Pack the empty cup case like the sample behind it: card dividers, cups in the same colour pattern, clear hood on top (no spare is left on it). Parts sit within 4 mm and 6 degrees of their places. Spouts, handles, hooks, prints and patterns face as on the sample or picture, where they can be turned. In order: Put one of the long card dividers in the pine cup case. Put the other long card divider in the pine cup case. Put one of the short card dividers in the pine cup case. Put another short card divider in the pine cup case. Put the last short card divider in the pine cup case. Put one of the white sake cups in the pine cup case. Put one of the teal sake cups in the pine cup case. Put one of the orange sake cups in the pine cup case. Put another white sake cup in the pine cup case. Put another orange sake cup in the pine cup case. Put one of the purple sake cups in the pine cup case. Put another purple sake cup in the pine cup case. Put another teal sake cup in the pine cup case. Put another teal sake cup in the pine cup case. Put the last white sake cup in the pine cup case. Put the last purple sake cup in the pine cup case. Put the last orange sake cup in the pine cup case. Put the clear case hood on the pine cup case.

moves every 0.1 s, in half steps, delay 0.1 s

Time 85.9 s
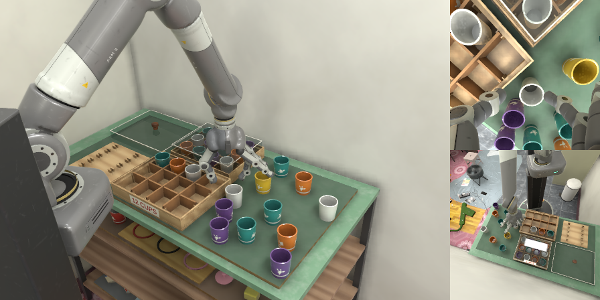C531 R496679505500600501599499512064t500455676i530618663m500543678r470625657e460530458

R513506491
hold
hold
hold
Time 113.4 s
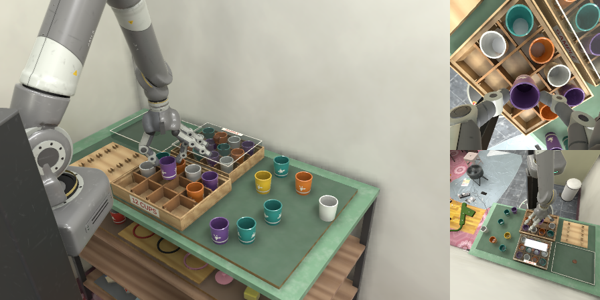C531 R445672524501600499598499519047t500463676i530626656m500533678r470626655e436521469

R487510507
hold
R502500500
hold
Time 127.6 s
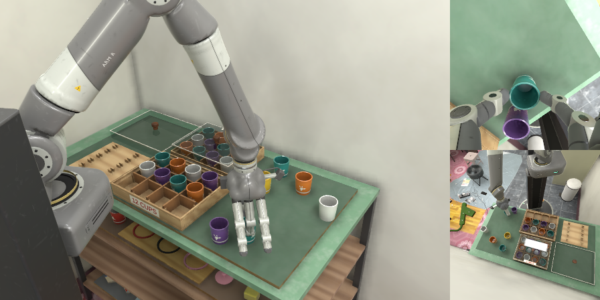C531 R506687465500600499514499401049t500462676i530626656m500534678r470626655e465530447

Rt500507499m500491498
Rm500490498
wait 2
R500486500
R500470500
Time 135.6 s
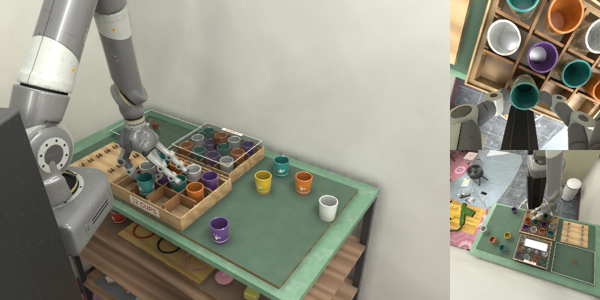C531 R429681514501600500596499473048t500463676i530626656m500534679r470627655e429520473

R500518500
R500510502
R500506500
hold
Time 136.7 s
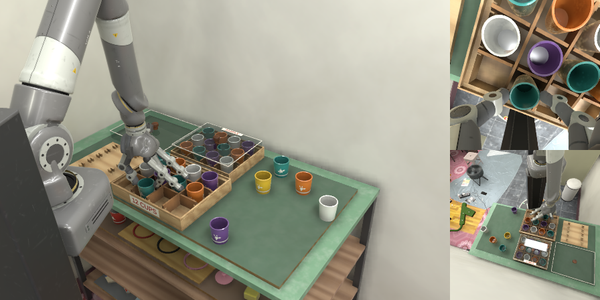C531 R429685514501600500596499473051t500461676i530626656m500536679r470627655e429523478

R500476498t500492500m500508500r500499501
R500468498t500494500i500499501
R504468498r500498502
R522480496
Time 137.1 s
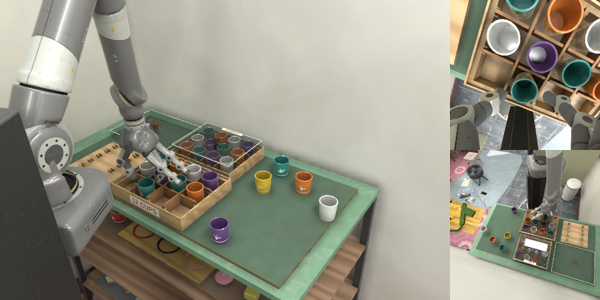C531 R429678513501600500596499473064t500455676i530626656m500543679r470626656e429519472

R551494490m500500499
R586500482
R614500477e569510465
R626500474500502500500e573514459
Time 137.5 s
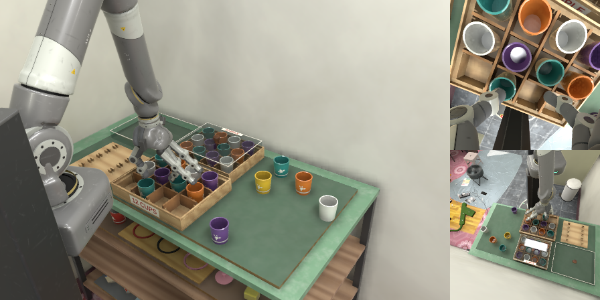C531 R444678511501600500596499473065t500455676i530625657m500543678r470625657e435519468

R628500474e567516461
R626500475e563518463
R628500474e559520464
R629500472498502500500e557524464
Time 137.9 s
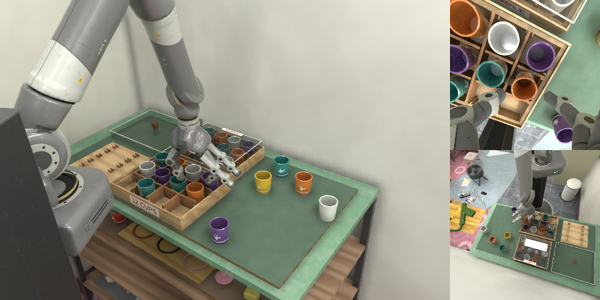C531 R472678505500600500596500473065t500455676i530625657m500543678r470625657e451523459

R628500474e555528466
R628500476500502498500e553530468
R628500476e550534470
R628500474500502498500e550538472
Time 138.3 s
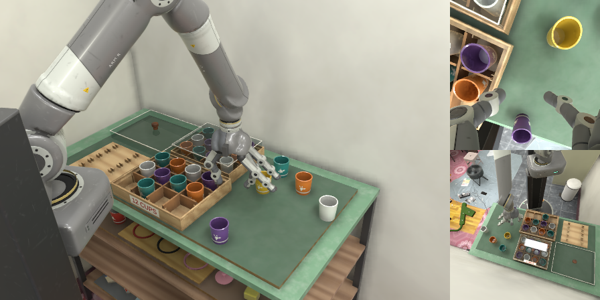C531 R505678498500600500596500471065t500455676i530625657m500543678r470625657e467532449

R628500474
R628500474
R626500474500502498500
R626498474
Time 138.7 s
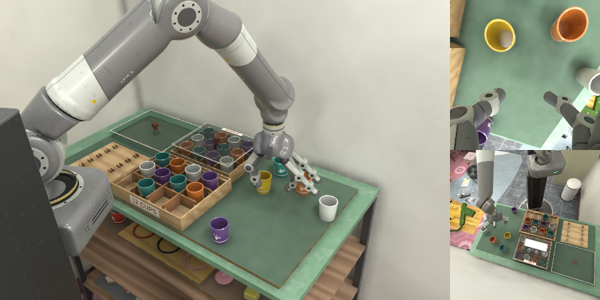C531 R530678493500600499596500471065t500455676i530625657m500543678r470625657e475539445

R626500475e547566486
R622504475e549576488
R612508476500502498500
R579512486
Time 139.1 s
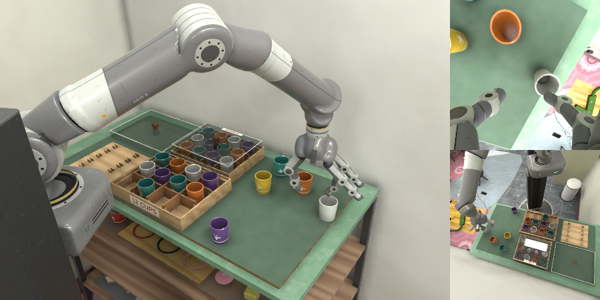C531 R561679486500600499595500469065t500455676i530625657m500543678r470625657e488559442

R543512493
R516506499
hold
hold
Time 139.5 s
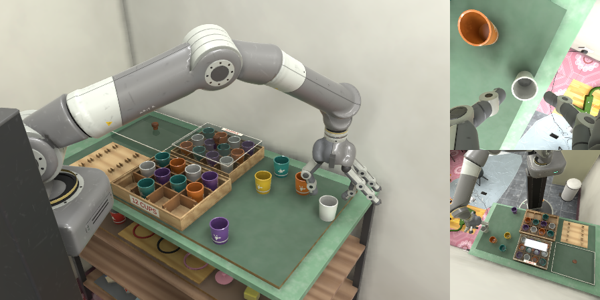C531 R566680485500600499595499469065t500455676i530625657m500543678r470625657e490564443

hold
R500514500
R500530500
R500534500
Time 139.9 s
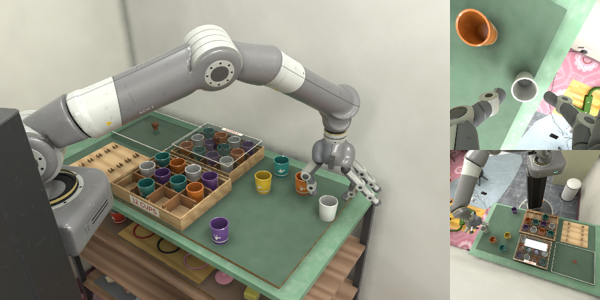C531 R566684485501600499595499469065t500455676i530625657m500543678r470625657e490566444

R500526500
R498514500
hold
hold
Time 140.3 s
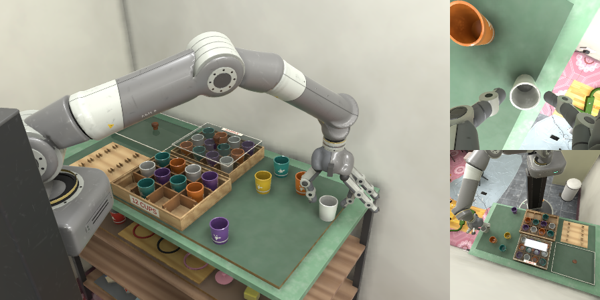C531 R566687485501600499595499469065t500455676i530625657m500543678r470625657e491568444

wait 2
Rt500509500i500501499m500491501r500502498
hold
Rm500491500r500502498
Rr500503497
Rm500495499
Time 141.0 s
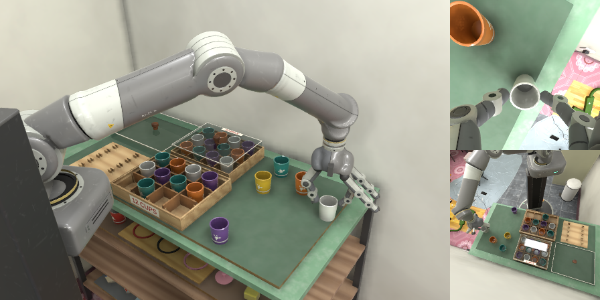C531 R566687485501600499595499469050t500462676i530626656m500535679r470626656e491568444

Rt500503499m500493498
Rt500504499m500491498
Rt500505498m500490498
Rt500506498m500490498
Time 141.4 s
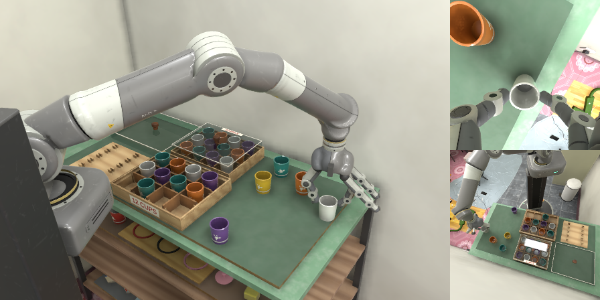C531 R566687485501600499595499469048t500462676i530626656m500533678r470627655e491568444

Rt500507498m500489498
Rt500508498
hold
R500496500
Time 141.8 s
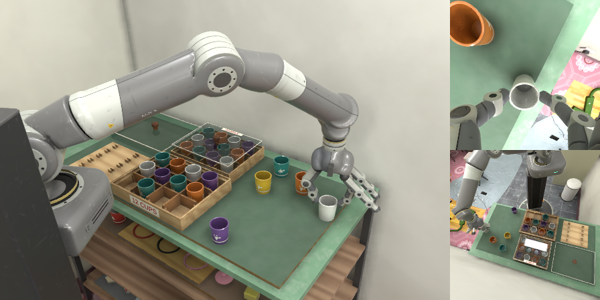C531 R566687485501600499595499469047t500463675i530626656m500533678r470627655e491568444

R500486500
R494472500
R468448502
R438430503
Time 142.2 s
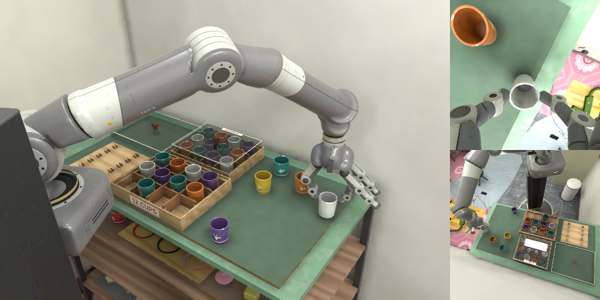C531 R563681485501600499595499469047t500463675i530626656m500533678r470627655e489561443

R405442505e455404481
R383470505
R375490507
R371498508
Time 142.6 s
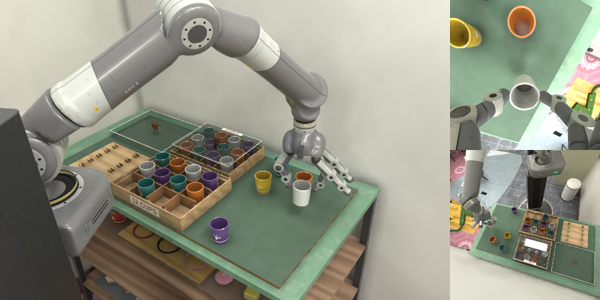C531 R543673486502600500595498469047t500463675i530626656m500533678r470627655e481545440

R369500508
R373498506e452448504
R375500507e452454504
R373500506e449458510
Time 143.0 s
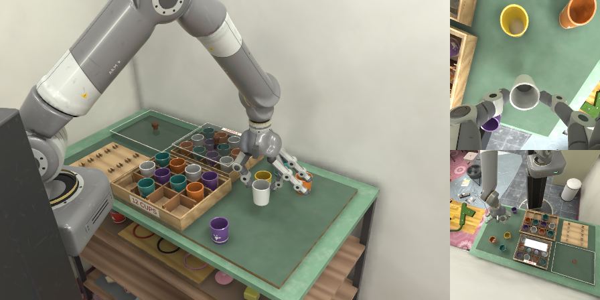C531 R515673488502600500595498469047t500463675i530626656m500533678r470627655e468531442

R373500506
R373500506
R373500506
R375500509
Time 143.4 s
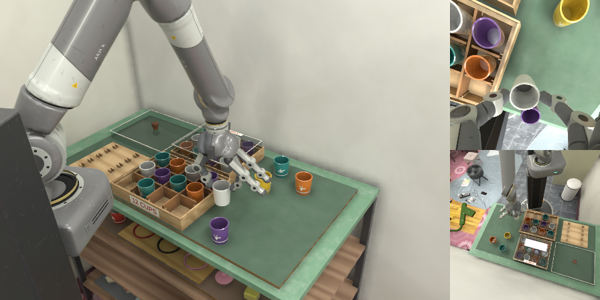C531 R486673490502600500595498469047t500463675i530626656m500533678r470627655e456521446

R379502507
R391504506e458482519
R423506504
R458508501
